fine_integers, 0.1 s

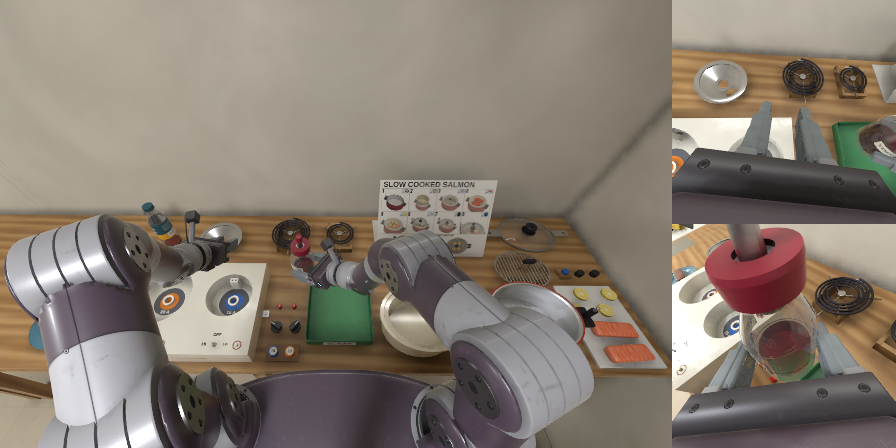R 463 93 201, 49 73 -48, 82 -57 -3, 69. L 478 301 293, 76 -13 -64, -18 -98 -1, 31. Base. Head 0 49. Camera 21 -1 890, 66 0 -75, 0 -100 0
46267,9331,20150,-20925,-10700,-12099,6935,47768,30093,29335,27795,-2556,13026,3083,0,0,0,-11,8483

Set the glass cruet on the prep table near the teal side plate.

46247,9435,20207,-20916,-10697,-12116,5855,47749,30223,29303,27781,-2546,13018,3083,-94,5182,19,-20,8481
